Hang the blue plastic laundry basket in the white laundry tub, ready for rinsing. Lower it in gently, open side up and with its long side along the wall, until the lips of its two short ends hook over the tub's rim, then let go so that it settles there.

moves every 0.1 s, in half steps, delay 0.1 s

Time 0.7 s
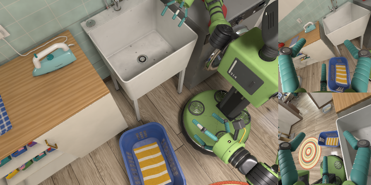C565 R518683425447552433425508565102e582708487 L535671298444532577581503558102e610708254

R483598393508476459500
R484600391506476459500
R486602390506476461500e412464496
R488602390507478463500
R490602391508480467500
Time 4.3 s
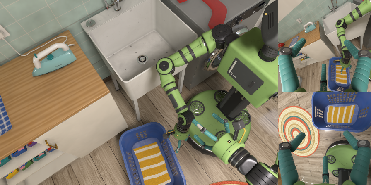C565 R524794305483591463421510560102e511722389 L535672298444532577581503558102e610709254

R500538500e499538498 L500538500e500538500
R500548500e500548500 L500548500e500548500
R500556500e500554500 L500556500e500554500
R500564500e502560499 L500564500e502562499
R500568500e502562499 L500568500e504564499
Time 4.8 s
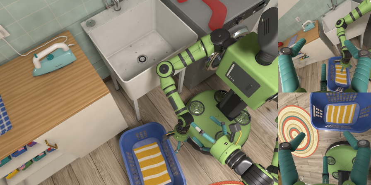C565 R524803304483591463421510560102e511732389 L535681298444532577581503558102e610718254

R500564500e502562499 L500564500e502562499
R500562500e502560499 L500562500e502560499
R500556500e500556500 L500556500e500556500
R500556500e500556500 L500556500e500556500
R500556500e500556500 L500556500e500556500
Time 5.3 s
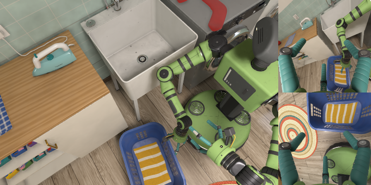C565 R524816304483591463421510560102e512743389 L535693298444532577581503558102e611730254

R500554500e500556500 L500556500e500554500
R500554500e500554500 L500554500e498554501
R500552500e500554500 L500552500e498552501
R500556500e500554500 L500554500e500554500
R500556500e500554500 L500554500e500554500
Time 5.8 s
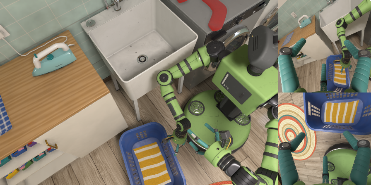C565 R524827304483591463421510560102e512754389 L535704298444532577581503558102e611741254

R500556500e500554500 L500556500e500554500
R500554500e500554500 L500554500e500554500
R500552500e500554500 L500554500e500554500
R500552500e500554500 L500552500e500552500
R500552500e500554500 L500552500e500552500
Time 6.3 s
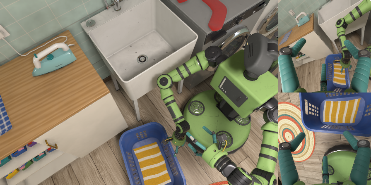C565 R524837304483591463421510560102e512765389 L535715298444532577581503558102e611752254

R500552500e500552500 L500552500e498552501
R500552500e500552500 L500552500e498552501
R500554500e500552500 L500554500e500554500
R500552500e500552500 L500552500e500552500
R500550500e500552500 L500552500e500552500
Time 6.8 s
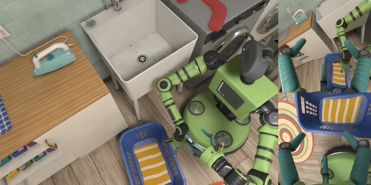C565 R524847304483591463421510560102e512774389 L535725298444532577581503558102e611760254

R500550500e500552500 L500552500e500550500
R500552500e500552500 L500552500e500552500
R500552500e500552500 L500552500e500552500
R500552500e498552501 L500550500e500550500
R500556500e500556500 L500554500e500554500
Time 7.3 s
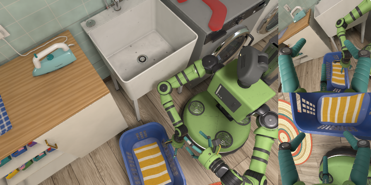C565 R524858304483591463421510560102e512786389 L535736298444532577581503558102e611772254

R500556500e500556500 L500556500e500556500
R501554502e500554500 L500554500e500556500
R500552500e498552501 L500552500e498554501
R500548500e498552501 L500548500e496550501
R500542500e496548501 L500542500e496544501
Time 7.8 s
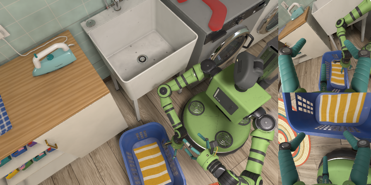C565 R524869304483591463421510560102e512797389 L535747298444532577581503558102e611783254

R500532500e498536501 L500532500e496534499
R500520500e498524501 L500520500e498522501
L500510500
hold
hold
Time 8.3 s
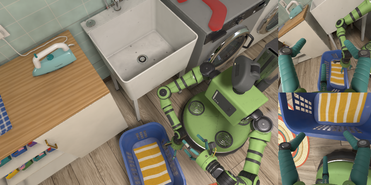C565 R524873304483591463421510560102e511802389 L535751298444532577581503558102e610788254

R510520499500500500487
R520540499
R530570494
R530590490
R520598480
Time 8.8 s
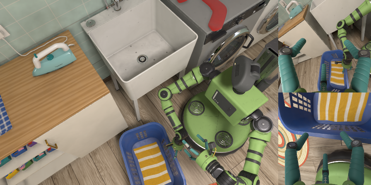C565 R528882304483592463421510560089e514807387 L535751298444532577581503558102e610788254

R508596473
R494584470
R491574473
R490564476e533524469
R490560476
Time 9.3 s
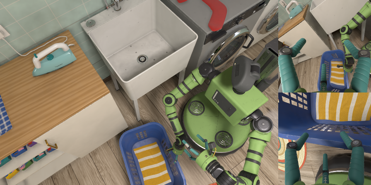C565 R528899299484592463421510560089e522816381 L535751298444532577581503558102e610788254

R490556476
R490554478
R491546482
R492538486
R495532487
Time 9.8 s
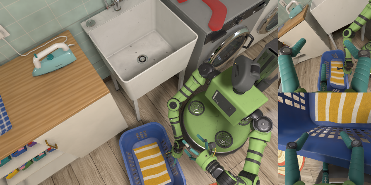C565 R526909294484592463421510560089e529820375 L535751298444532577581503558102e610788254

R495528489
R498520492
hold
hold
hold
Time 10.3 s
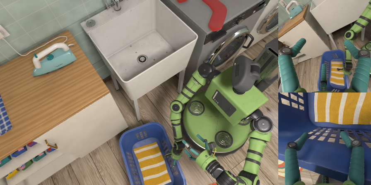C565 R525912293483591463421510560089e533822373 L535751298444532577581503558102e610788254

hold
R500500500500500500460
R500500500500500500460
R500500500500500500460
R500500500500500500460
R500500500500500500460
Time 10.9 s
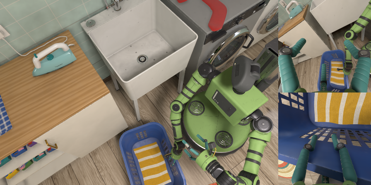C565 R525912293483591463421510560034e533822373 L535751298444532577581503558102e610788254

R500500500500500500466
hold
R496500499
hold
hold
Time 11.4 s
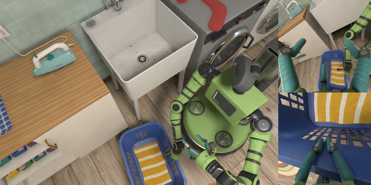C565 R526912293486592464421511560014e533822372 L535751298444532577581503558102e610788254

R496494499
R498480499
R498462499
R497440497
R497418497
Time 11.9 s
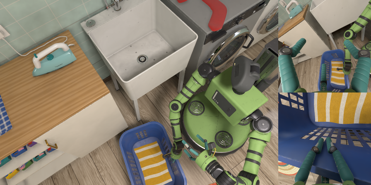C565 R526909293488592464422514561014e530820374 L535751298444532577581503558102e610788254

R497396503
R501378504
R506366507e445436520
R509362510497500511500e449432517
R512360515e453430518
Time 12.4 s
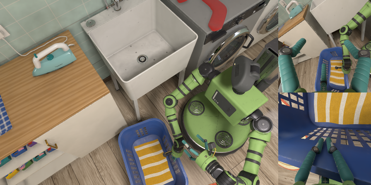C565 R527887295487592464422513561014e519810379 L535751298444532577581503558102e610788254

R513360519e459432517
R516358523499500511500e463430516
R519358524499500511500e469432514
R522360527499502511500e472434513
R525362531497502511500e478434510
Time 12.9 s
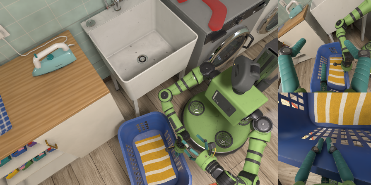C565 R531861299487593465423513563014e512797383 L535751298444532577581503558102e610788254

R527364532497502511500e480432509
R527368534e483428506
R530374536499502511500e488434503
R527390532e492436500
R522410527
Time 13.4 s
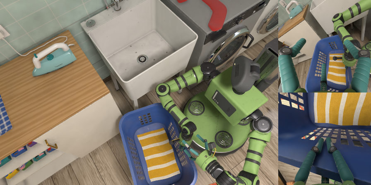C565 R537837306486593465425513564014e508785386 L535751298444532577581503558102e610788254

R515436519497500513500
hold
R501478504
hold
hold
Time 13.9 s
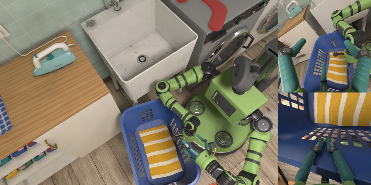C565 R539830308486592464424513564014e508781386 L535751298444532577581503558102e610788254

R498492501500500515500
R499494502500500516500
R501494502501500518500
hold
R500492500500500515500
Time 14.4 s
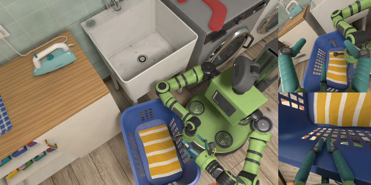C565 R539830308483592464424511565014e508780385 L535751298444532577581503558102e610788254

hold
hold
R500488500500500515500e500490500 L502494501e502494499
R501480502e500486500 L502486501e500488500
R501470502e500470500 L502474501e500476500
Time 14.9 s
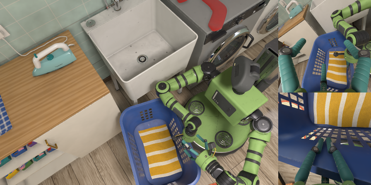C565 R539829308482592464424511564014e508780385 L535750298444532577581503558102e610787254

R501458502e500456500 L502464501e501464498
R500448500e499446498 L501452502e498454501
R498436501e499436498 L502440501e498442501
R500424500e499428498 L502430501e496434501
R500426500e499426498 L502430501e498434501
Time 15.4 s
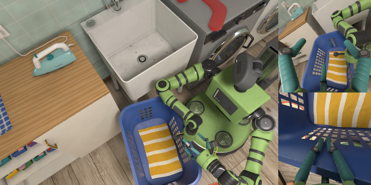C565 R539821308482592464424510564014e508774385 L535742298444532577581503558102e610781254

R500426500499500513500e500426500 L502434501e498434501
R500430500e500428500 L501436502e498436501
R500432500e500430500 L500438500e500438500
R501432502e499430498 L502438501e500438500
R501430502e499428498 L502434501e500436500
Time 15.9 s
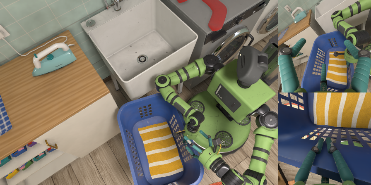C565 R539806308482591464424511564014e508758385 L535728298444532577581503558102e609765254

R501430502e499428498 L502434501e500436500
R500430500e499428498 L502434499e500436500
R500430500e499428498 L502436501e500438500
R500432500e501428498 L502438501e500438500
R500432500e499428498 L502438501e500438500
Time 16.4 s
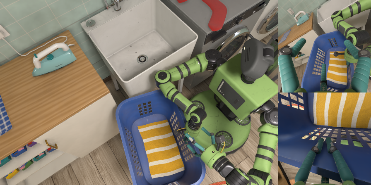C565 R539794308482591464424510564014e508746385 L535715298444532577581503558102e609753254

R500432500e499430498 L502438501e500438500
R500430500e499428498 L502436501e500438500
R500432500e499430498 L502438499e500438500
R501432502e499428498 L502436501e500438500
R501432502e499430498 L502438501e500438500
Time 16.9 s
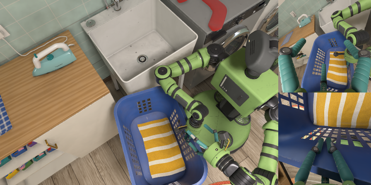C565 R539781308482591464424510564014e508733385 L535703298444532577581503558102e609740254

R501432502e499428498 L502436501e500438500
R500430500e499428498 L502436501e500436500
R500432500e499428498 L502436501e500438500
R500434500e499430498 L502440501e502440499
R501440502e499434498 L502446501e504444499
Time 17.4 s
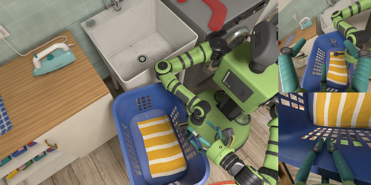C565 R539769308482591464424511564014e508721385 L535691298444532577581503558102e609728254

R501450502e499442498 L502456501e506454498
R501462502e499456498 L502468499e504466499
R500474500e499472496 L500480500
Re501484498
hold
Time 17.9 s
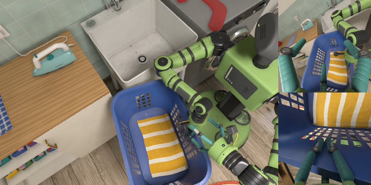C565 R539763308482591464424510564014e508714386 L535684298444532577581503558102e610721254

hold
R502492501e501488496 Le498502499
Re499492498
hold
hold
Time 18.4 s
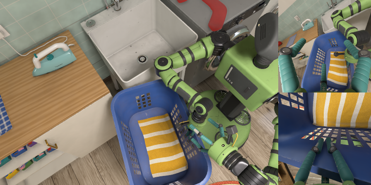C565 R539763308482591464424510564014e508714385 L535684298444532577581503558102e610721254

hold
R500488500e500486500 L504494501e500496500
R498480501e500478500 L502484501e500488500
R499468502e500466500 L502472501e500474500
R501456502e500454500 L503462503e498464501
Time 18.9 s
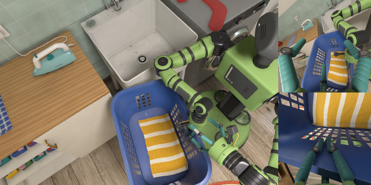C565 R539761308482591464424511564014e508712385 L535683298444532577581503558102e610719254

R502444501e501442498 L502450501e500450500
R502432501e501432498 L502440501e500442500
R502424501e501426498 L502430501e498432501
R501418502e499422498 L502424501e496428499
R500426500e499428498 L502432501e498436501
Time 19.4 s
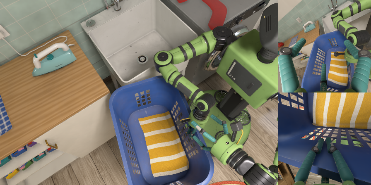C565 R539749308482591464424511564014e508701385 L535671298444532577581503558102e610708254

R500430500e499430498 L502434501e498438501
R500434500e499432498 L502438501e500440500
R500430500e499430498 L502434501e500436500
R501430502e499428498 L502436501e500438500
R501430502e499428498 L503436503e500438500
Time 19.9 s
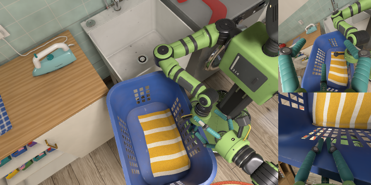C565 R539737308482591464424511564014e508688385 L535658298444532577581503558102e609695254

R501430502e499428498 L502436501e500438500
R502430499e499428498 L502436501e500438500
R502430499e499428498 L502436501e500438500
R502432501e499430498 L502438501e502438499
R501434502e499430498 L504438501e502440499
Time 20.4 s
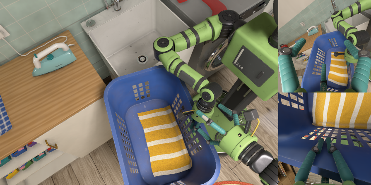C565 R539724308482591464424511564014e508676385 L534646298444532577581503558102e609683254

R501432502e499428498 L504436501e502438499
R501432502e499428498 L504438501e500438500
R500430500e499428498 L502436501e500438500
R501430502e499428498 L502436501e500436500
R501432502e499430498 L502438501e500438500
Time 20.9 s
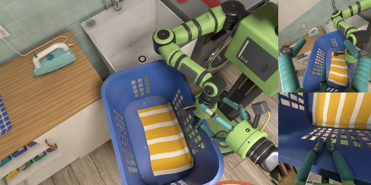C565 R539712308482591464424510564014e508663385 L535633298444532577581503558102e609670254

R502432501e499430498 L502436501e500438500
R501432502e499430498 L502436501e500438500
R502434499e501430498 L502440501e502440499
R500440500e499434498 L502446501e504446499
R500452500e499444498 L503458503e504456499
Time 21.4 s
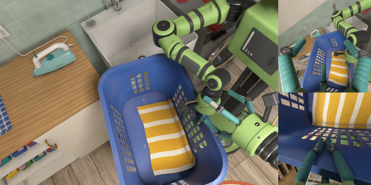C565 R539700308482591464424510564014e508651385 L535621298444532577581503558102e610658254

R501464502e499458498 L502470501e504468499
Re501474498 L502482501
Le500492500
Re501490498
Re499492496
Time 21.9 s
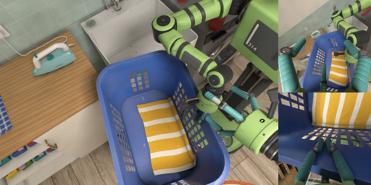C565 R539696308481591464424510564014e508648385 L535618298444532577581503558102e610654254

R502490499e499486498
Re500484500
Re500484500
Re499486498
Re499486498
Re499486498
R497490505499502513500e495484503
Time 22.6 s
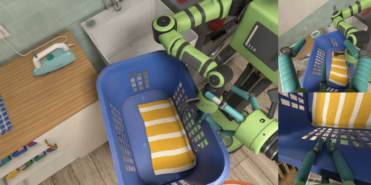C565 R539696308482591464424510564014e508648385 L535617298444532577581503558102e610654254

R488488516499506513500e491482513
R473482530499512513500e489480530
R456480546501518512500e482482544
R443474560503526510500e482480558 Le500498500
R436472572501530510500e481480569 Le498502499
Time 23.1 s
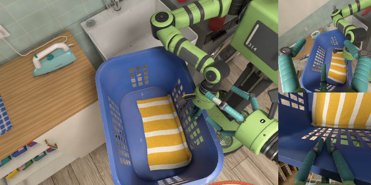C565 R533694314479591464430511570014e506646392 L535617298444532577581503558102e611653254

R432470580503534510500e483480577
R433466584501538512500e485478578 Le498498499
R435466585501538512500e489476577 Le498498501
R442470585503538512500e493480576 Le496502501
R445470584503538512500e496480573
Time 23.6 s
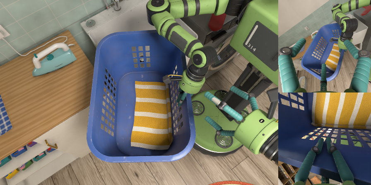C565 R520689330471591470450512586014e503643408 L535618298444532577581503558102e610654254

R447470584503538512500e497480569
R450474585503540512500e501482568
R452472587504540509500e505484569 Le501498502
R457474588504540509500e506484564
R459474589506540509500e510486563 Le508494500
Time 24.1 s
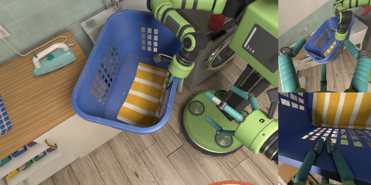C565 R510685347465591478475514596014e504641424 L534617298444532577581503558102e609654254

R463478590507542511500e509486560
R463476590506542509500e513488559
R466480591506540509500e516490562
R466478593506540507500e519492565
R467478595505540505500e524492568
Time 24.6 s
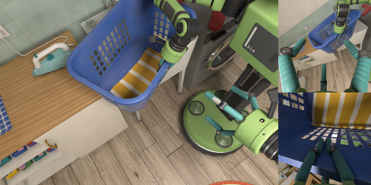C565 R502681365460591487503516599014e508640439 L534617298444532577581503558102e610654254

R472480600505540503500e529496571
R475480602504540499500e535496571
R477478603502538499500e544496582
R485480603497534497500
R499482599492530492500
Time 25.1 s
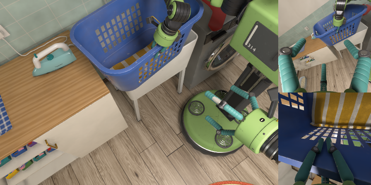C565 R497679385461592493530520593014e518640457 L534617298444532577581503558102e610654254

R514484587486524487500
R532486566484516486500
R540492550481506484500
R544496540481500484500
R533506547484496486500
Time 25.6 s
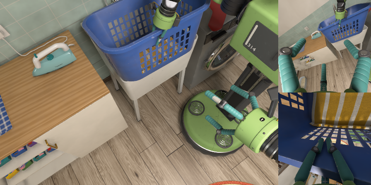C565 R501677398471593478542532585014e537641475 L535617298444532577581503558102e610654254

R518514561486496487500
R497524575496498486500
R480532584503500489500
R465536588
R456538586e530504511
